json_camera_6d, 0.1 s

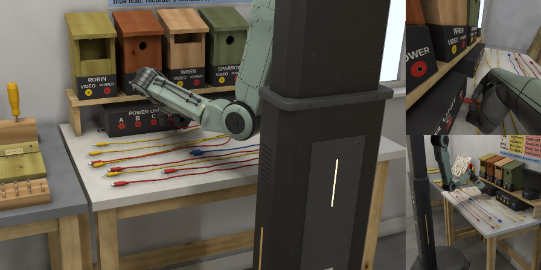R -97 -33 1735, -19 65 74, 93 -11 34, 0, tips 22 42 129, 25 66 131, 8 54 76, -14 51 68. Base. Camera 630, 1 -93 -36
{"arm": {"position": [-0.097, -0.033, 1.735], "rotation": [-0.302, -0.751, 0.588, 0.935, -0.112, 0.338], "gripper": 0.000, "thumb": [0.022, 0.042, 0.129], "index": [0.025, 0.066, 0.131], "middle": [0.008, 0.054, 0.076], "ring": [-0.014, 0.051, 0.068]}, "base": [0.000, 0.000, 0.000]}

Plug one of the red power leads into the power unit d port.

{"arm": {"position": [-0.098, -0.033, 1.737], "rotation": [-0.302, -0.751, 0.587, 0.935, -0.112, 0.337], "gripper": 0.000, "thumb": [0.023, 0.047, 0.127], "index": [0.026, 0.061, 0.129], "middle": [0.008, 0.054, 0.076], "ring": [-0.014, 0.051, 0.068]}, "base": [0.000, 0.000, 0.000]}
